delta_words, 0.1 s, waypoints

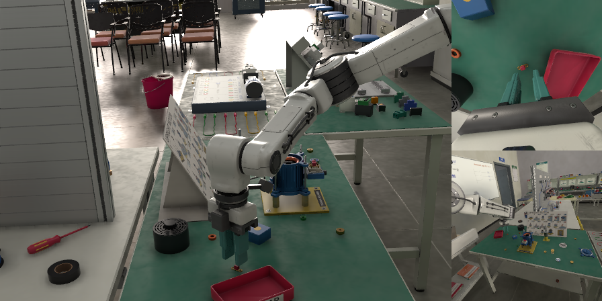R -10 586 923, 0 100 0, 72 0 -70, 27. Base. Camera 1369, -2 36 93, 100 5 0

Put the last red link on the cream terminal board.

R down 1 away 2 ccw 2 B500500500
